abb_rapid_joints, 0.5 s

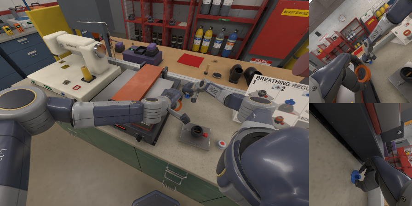R joints 57 72 -101 40 111 -28 -73, 636 -520 22, 23 -37 -90, 85 52 1, 12, tips 15 28 124, 15 65 125, 6 43 74, -10 40 66, -21 39 60. L joints -10 94 -104 87 33 -42 79, 429 -274 221, 23 -34 -91, -55 73 -41, 53, tips 14 -12 124, 24 -79 125, 6 -80 126, -10 -43 56, -22 -42 51. Torso joints 673. Base. Head -22 47. Camera 108 -33 653, 63 -25 -73, -38 -93 0
T_ROB_R: MoveAbsJ [57.3,71.7,-101.1,40.1,111.1,-27.9,-72.9], vmax, fine, tool0;
T_ROB_R: g_MoveTo 11.6;
T_ROB_R: Set_thumb [15.1,27.8,124.1];
T_ROB_R: Set_index [15.5,65.3,125.0];
T_ROB_R: Set_middle [6.4,43.4,74.5];
T_ROB_R: Set_ring [-9.6,40.2,66.1];
T_ROB_R: Set_little [-21.3,39.0,59.7];
T_ROB_L: MoveAbsJ [-9.9,93.6,-103.7,87.0,32.7,-41.5,78.6], vmax, fine, tool0;
T_ROB_L: g_MoveTo 52.5;
T_ROB_L: Set_thumb [14.4,-11.7,124.3];
T_ROB_L: Set_index [24.2,-78.9,125.1];
T_ROB_L: Set_middle [6.0,-79.6,126.1];
T_ROB_L: Set_ring [-9.9,-42.9,55.7];
T_ROB_L: Set_little [-22.1,-41.8,51.1];
Set_torso [672.6];
Set_base [0.0,0.0,0.0];
Set_head [-22.1,47.1];

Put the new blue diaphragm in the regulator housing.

T_ROB_R: MoveAbsJ [57.3,71.8,-100.9,40.0,111.1,-28.1,-73.0], vmax, fine, tool0;
T_ROB_R: g_MoveTo 7.8;
T_ROB_R: Set_thumb [15.1,31.8,124.1];
T_ROB_R: Set_index [15.5,62.3,125.0];
T_ROB_R: Set_middle [6.4,43.4,75.0];
T_ROB_R: Set_ring [-9.7,40.9,65.8];
T_ROB_R: Set_little [-21.1,39.3,60.0];
T_ROB_L: g_MoveTo 37.7;
T_ROB_L: Set_thumb [15.7,-31.6,122.2];
T_ROB_L: Set_index [23.3,-70.0,124.0];
T_ROB_L: Set_middle [6.5,-69.2,123.8];
T_ROB_L: Set_ring [-10.1,-42.3,56.2];
T_ROB_L: Set_little [-21.7,-41.8,51.2];
Set_base [-0.1,-0.1,0.0];
